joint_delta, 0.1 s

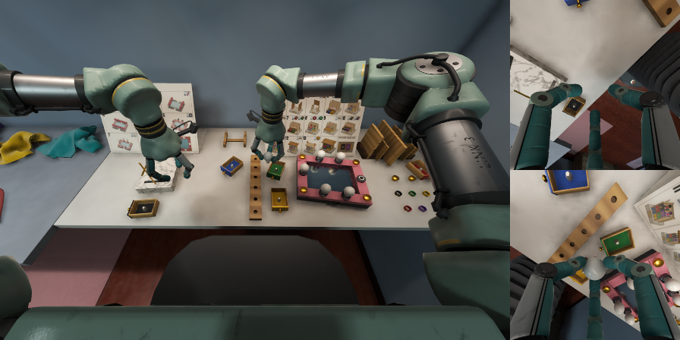R joints 103 16 -107 87 -104 92 -64, 529 -46 950, 1 0 -100, 26 -97 0, 30, tips 0 -23 147, 20 11 146, -20 11 147. L joints 116 48 -115 120 -105 92 -71, 423 233 987, 0 0 -100, -35 -94 0, 46, tips 0 31 146, 26 -15 146, -27 -15 146. Torso joints 350. Base. Head 0 50. Camera 103 2 1380, 64 0 -77, 0 -100 0

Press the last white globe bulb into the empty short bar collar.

R523596484561500503469485t500503499i495498499m505498499 L500500500500500500500501t500499500i501499500m500500500 B500500500 E499500
